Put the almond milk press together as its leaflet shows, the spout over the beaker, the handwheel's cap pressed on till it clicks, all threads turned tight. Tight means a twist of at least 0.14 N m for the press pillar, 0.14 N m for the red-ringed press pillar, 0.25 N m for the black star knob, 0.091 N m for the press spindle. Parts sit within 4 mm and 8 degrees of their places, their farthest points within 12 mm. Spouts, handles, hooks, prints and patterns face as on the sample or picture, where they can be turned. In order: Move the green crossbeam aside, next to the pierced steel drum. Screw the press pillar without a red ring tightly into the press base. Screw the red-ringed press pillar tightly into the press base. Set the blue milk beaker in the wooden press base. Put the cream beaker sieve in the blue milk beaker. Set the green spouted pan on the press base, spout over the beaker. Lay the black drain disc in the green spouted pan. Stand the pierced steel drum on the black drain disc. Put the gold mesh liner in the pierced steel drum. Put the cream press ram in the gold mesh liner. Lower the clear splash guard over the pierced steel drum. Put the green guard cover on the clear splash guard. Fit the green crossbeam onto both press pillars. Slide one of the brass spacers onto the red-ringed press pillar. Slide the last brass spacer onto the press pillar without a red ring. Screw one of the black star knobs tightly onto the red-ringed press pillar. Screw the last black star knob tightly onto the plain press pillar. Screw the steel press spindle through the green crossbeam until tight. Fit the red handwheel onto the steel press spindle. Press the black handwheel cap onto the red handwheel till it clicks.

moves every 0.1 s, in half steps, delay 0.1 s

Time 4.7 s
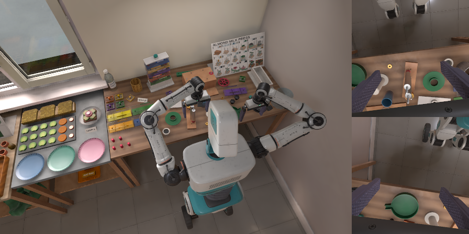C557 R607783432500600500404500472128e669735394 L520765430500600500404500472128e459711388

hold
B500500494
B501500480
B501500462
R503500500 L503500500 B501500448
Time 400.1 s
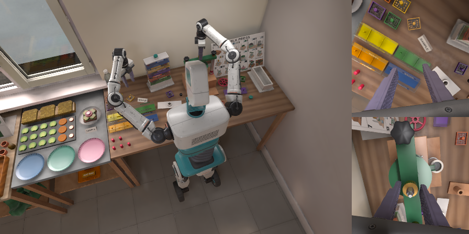C557 R535769559500600500519500402040e580719501 L408772503500600500557500582053e406727431

R500500500500396500500
R500500500500396500500
R500500500500396500500e501502501
R500502500500396500500
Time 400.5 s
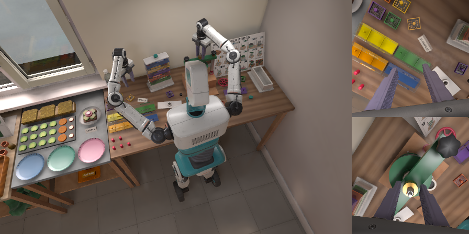C557 R536769559500600500583500444040e580721502 L408772503500600500557500582053e406727431

R499500499500396500500
R500500500500396500500
R501500501500396500500
R500500500500396500500
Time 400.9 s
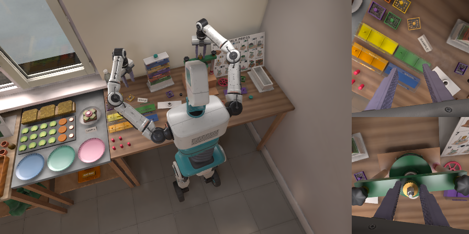C557 R535769559500600499599500510040e580722503 L408772503500600500557500582053e406726431

R500500500501396501500
R500500500501396501500
R500500500500396500500
R500500500500396500500
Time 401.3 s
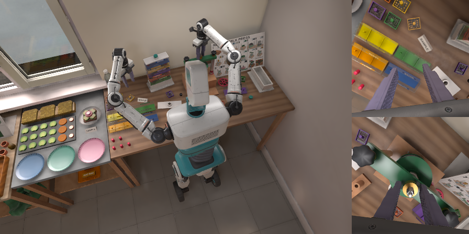C557 R535769559500600500563500578040e581724504 L408772503500600500557500582053e406726431

R500500500500396500500e499500501
R500500500500396500500
R499500499500396500500
R500500500500396500500
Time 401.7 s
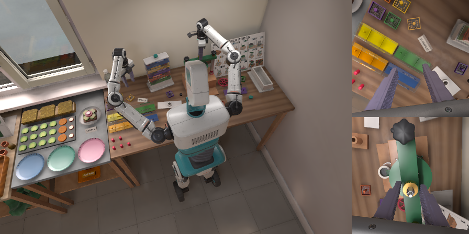C557 R535769559500600500489500599040e581725504 L408772503500600500557500582053e406726431

R500500500500396500500
R500500500500396500500
R500500500500396500500
R500500500500396500500
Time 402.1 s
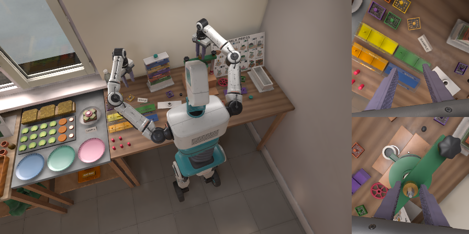C557 R535769559500600500422500563040e581727505 L408772503500600500557500582053e406726431

R500500500501396499500
R500500500500396500500
R500502500500396500500e500500500
R500502500500404500500
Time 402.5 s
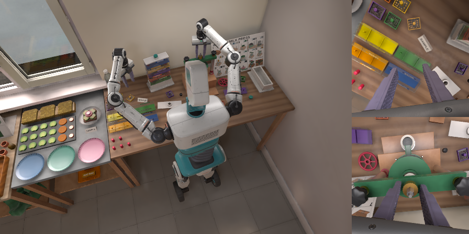C557 R535769559500600500401500489040e581728506 L408772503500600500557500582053e406726431

R500498500500440500500
R500500500500478500500
hold
R500500500500500500485
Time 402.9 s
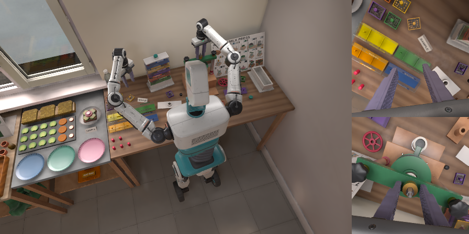C557 R535769559500600500412500453040e581728506 L408772503500600500557500582053e406727431

hold
hold
hold
hold
hold
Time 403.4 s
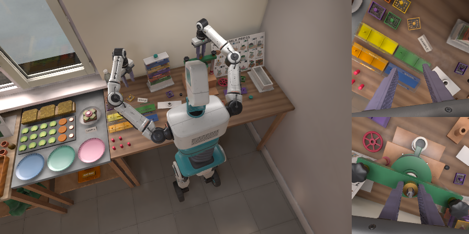C557 R535769559500600500411500454030e581728506 L408772503500600500557500582053e406726431

R500500500500500500493
R500500500500500500504
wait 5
R500500500500544500500
R500500500500588500500
R500500500500604500500
R500500500500604500500
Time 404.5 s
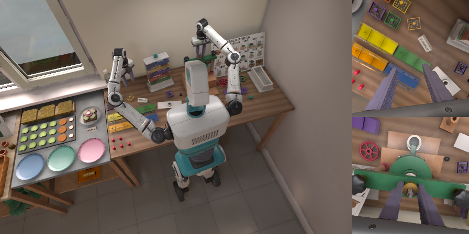C557 R535769559500600500401500484030e581728506 L408772503500600500557500582053e406727431

R500500500500604500500
R500500500500604500500e500490494
R500500500500604500500
R500500500500604500500
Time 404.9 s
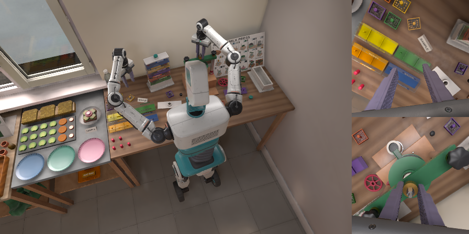C557 R535769559500600500419500559030e581727505 L408772503500600500557500582053e406727431

R500500500500604500500
R500500500500604500500
R500500500500604500500
R500500500500604500500
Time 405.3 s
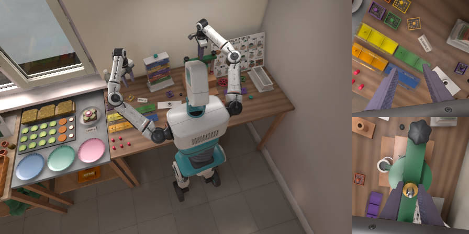C557 R535769559500600500495500600030e581726505 L408772503500600500557500582053e406727431

R500500500500602500500e497488494
R500500500500602500500
R501500499500604500500
R501500499500604500500
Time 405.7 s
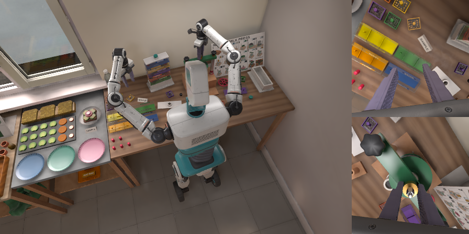C557 R535769559500600500559500581030e581724504 L408772503500600500557500582053e406727431

R500500500500604500500
R500500500500604500500
R499500499500604500500
R499500499500604500500
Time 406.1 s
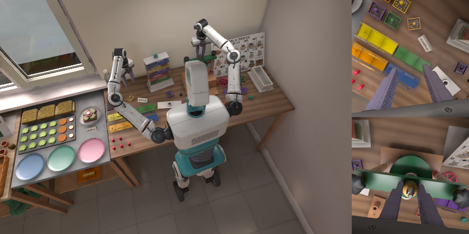C557 R535769559500600500600500506030e581723503 L408772503500600500557500582053e406727431

R499500499500604500500e499488493
R499500499500604500500
R499500499500604500500
R499500499500598500500
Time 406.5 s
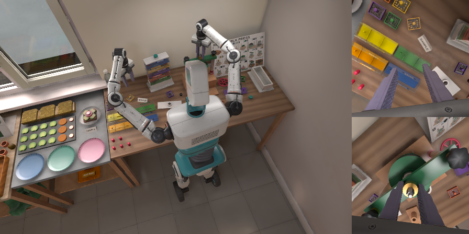C557 R535769559500600500581500441030e580721502 L408772503500600500557500582053e406726431

R499500499500574500500
R499500499500550500500
R499500499500538500500
R499500499500534500500
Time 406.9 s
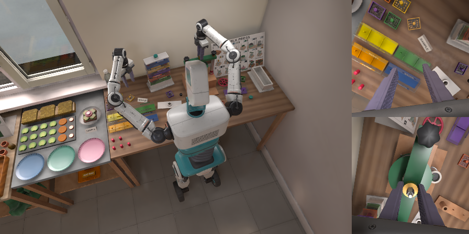C557 R536770559500600500535500406030e580720502 L408772503500600500557500582053e406726431

R499500499500532500500
R499500499500538500500e496492493
R499500499500564500500
R499500499500588500500
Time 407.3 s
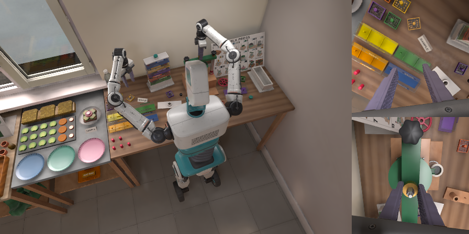C557 R536770559500600500509500400030e580719501 L408772503500600500557500582053e406727431

R499500499500600500500
R500500500500596500510
R500500500500560500500
R500500500500522500500
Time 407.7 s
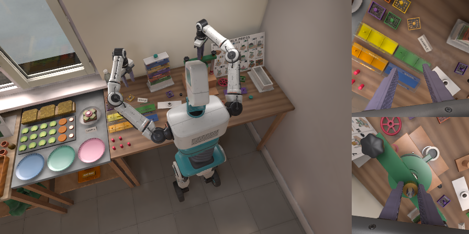C557 R535770559500600500443500418030e579717500 L408772503500600500557500582053e406727431

R500500500
hold
hold
R500500500500456500500
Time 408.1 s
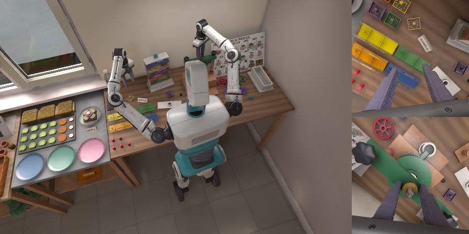C557 R535770559500600500435500424040e578717499 L408772503500600500557500582053e406727431

R500500500500412500500
R501500501500396500500
R501500501500396500500
R500500500500396500500
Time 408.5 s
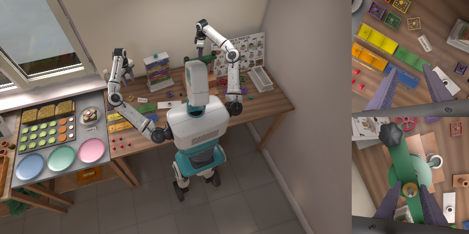C557 R535770559500600500491500400040e579719501 L408772503500600500557500582053e406727431

R500500500500396500500e504504502
R500500500500396500500
R500500500501396501500
R500502500500396500500
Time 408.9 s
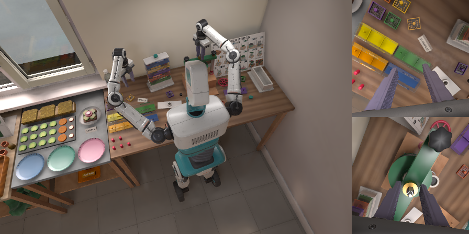C557 R535770559500600500572500430040e581721502 L408772503500600500557500582053e406726431

R500500500500396500500
R499500501500396500500
R500500500500396500500
R501500499500396500500
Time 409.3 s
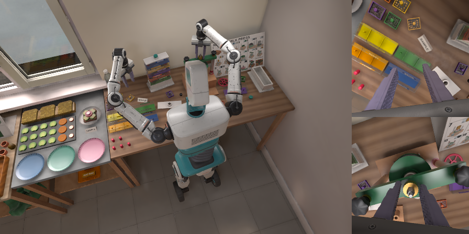C557 R535770559500600500600500492040e581723503 L408772503500600500557500582053e406726431

R500500500500396500500e503502500
R500500500500396500500
R500500500500396500500
R500500500500396500500
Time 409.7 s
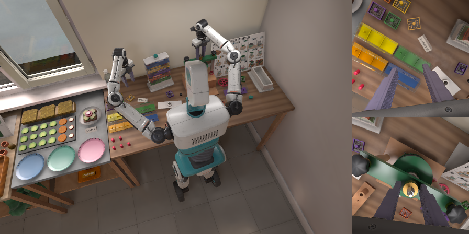C557 R535770559500600500576500565040e581724504 L408772503500600500557500582053e406726431

R500500500500396500500
R500500500500396500500
R500500500500396500500
R500500500500396500500
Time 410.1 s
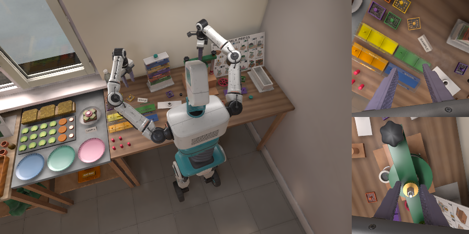C557 R535770559500600500508500600040e582726505 L408772503500600500557500582053e406726431

R500500500500396500500
R500500500500396500500e499502501
R500500500500396500500
R500500500500396500500
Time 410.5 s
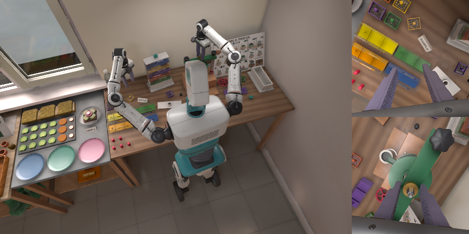C557 R535770559500600500435500576040e582727505 L408772503500600500557500582053e406726431

R501500501500398500500
R500500500500398500500
R500500500500396500500
R500502500500394500500
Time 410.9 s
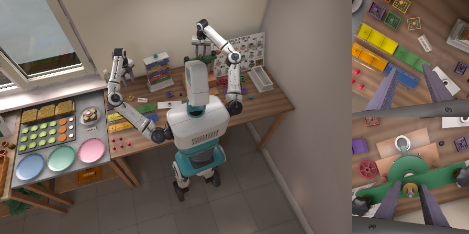C557 R535770559499600500400499498040e582729506 L408772503500600500557500582053e406726431

R500500500501402499500
R500500500501440499500
R500500500500480500500
hold
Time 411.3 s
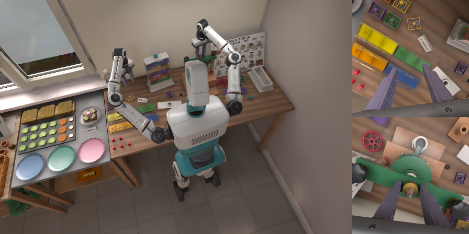C557 R535770559500600500412500453040e582730507 L408772503500600500557500582053e406726431

R500500500500500500484
hold
hold
hold
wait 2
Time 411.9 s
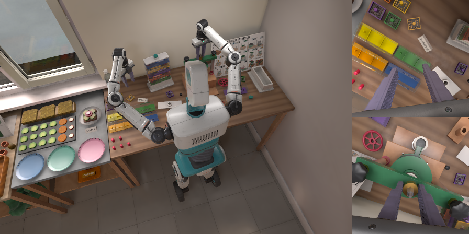C557 R535770559500600500412500453030e582730507 L408772503500600500557500582053e406726431

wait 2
R500500500500544500490e497490497
R500500500500588500500
R500500500500602500500
R500500500500604500500
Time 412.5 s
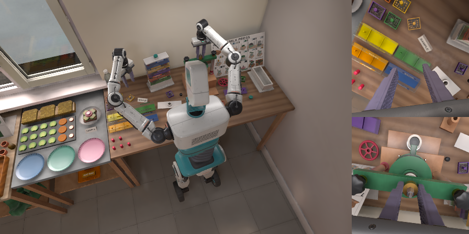C557 R535770559500600500401500483030e582728506 L408772503500600500557500582053e406727431

R500500500500604500500
R500500500500604500500
R500500500500604500500
R500500500499604501500e499490496
